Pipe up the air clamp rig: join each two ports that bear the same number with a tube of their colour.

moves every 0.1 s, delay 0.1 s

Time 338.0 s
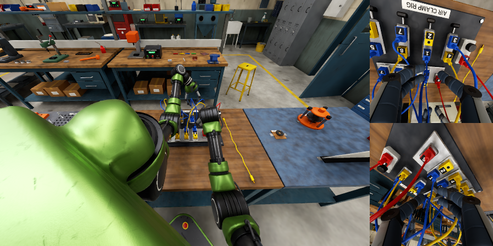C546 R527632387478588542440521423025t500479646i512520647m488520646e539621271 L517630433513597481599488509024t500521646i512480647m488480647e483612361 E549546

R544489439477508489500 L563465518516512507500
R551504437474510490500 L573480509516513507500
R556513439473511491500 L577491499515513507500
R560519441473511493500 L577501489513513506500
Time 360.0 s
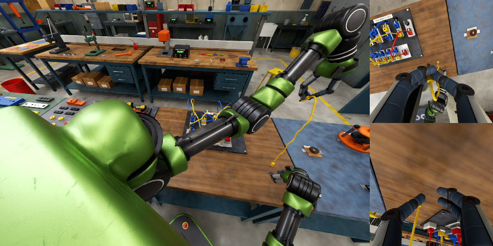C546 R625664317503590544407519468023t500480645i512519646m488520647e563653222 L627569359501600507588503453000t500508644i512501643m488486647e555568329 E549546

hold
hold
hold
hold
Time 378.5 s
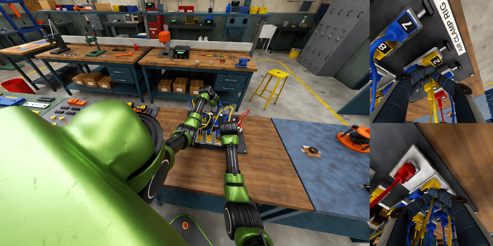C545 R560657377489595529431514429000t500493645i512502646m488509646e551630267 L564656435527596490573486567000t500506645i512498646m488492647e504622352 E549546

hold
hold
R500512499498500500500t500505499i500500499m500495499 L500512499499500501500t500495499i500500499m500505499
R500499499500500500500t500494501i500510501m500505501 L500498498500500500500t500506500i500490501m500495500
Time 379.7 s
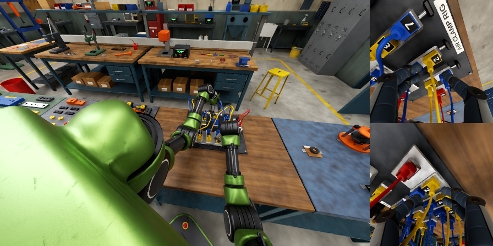C546 R559653373489595530431514429040t500471646i512528647m488528646e549631263 L562652432527596490573486567040t500529646i512473647m488472646e502623348 E549546

R507448484 L485448506
R506441479 L482438508
R505443471499500500500 L479436513499500501500
R504453464498500499500 L477438521498500501500
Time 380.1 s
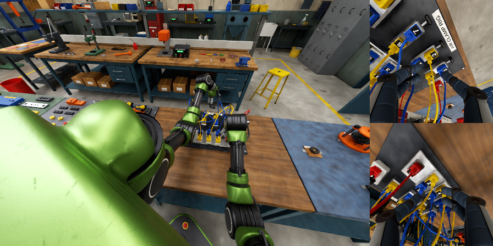C546 R561636368489595530431514430040t500471646i512528647m488528646e550630264 L557636435527596490573486567040t500529646i512473647m488472646e501618352 E549546

R502474456497500499500 L476447531497500502500
R500493452497500499500 L476457538498500502500
R498507456497500500500 L480469535500500501500
R498511465 L485479527
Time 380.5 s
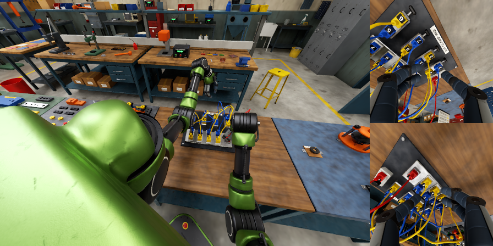C546 R561628355490596528431513429040t500471646i512528647m488528646e551632262 L550620445526596487573489567040t500529646i512473647m488472646e500602362 E549546

R498509478 L491489515502500500500
hold
hold
hold
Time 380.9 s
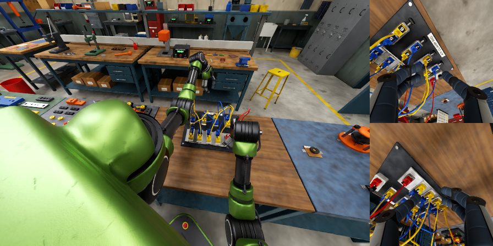C546 R561631348490596526431512429040t500471646i512528647m488528646e550637256 L547616451525596488574489567040t500529646i512473647m488472646e498593367 E549546

hold
hold
hold
hold
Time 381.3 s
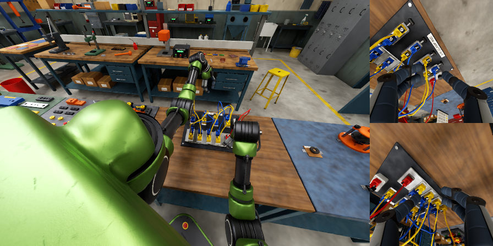C546 R561631348490596526431512429040t500471646i512528647m488528646e550637256 L547616451525596489573488567040t500529646i512473647m488472646e498593367 E549546

hold
hold
hold
hold
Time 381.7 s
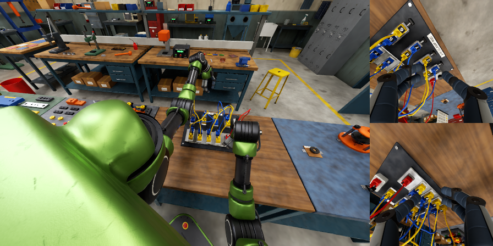C546 R561631348490596526431512429040t500471646i512528647m488528646e550637256 L547616451525596489573488567040t500529646i512473647m488472646e498593367 E549546

hold
hold
hold
hold
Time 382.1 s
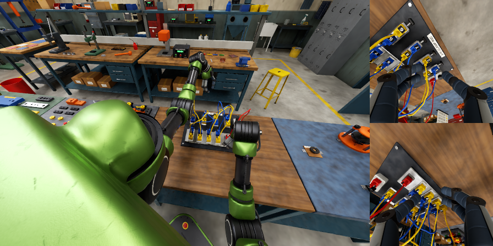C546 R561631348490596526431512429040t500471646i512528647m488528646e550637256 L547616451525596489573488567040t500529646i512473647m488472646e498593367 E549546

done
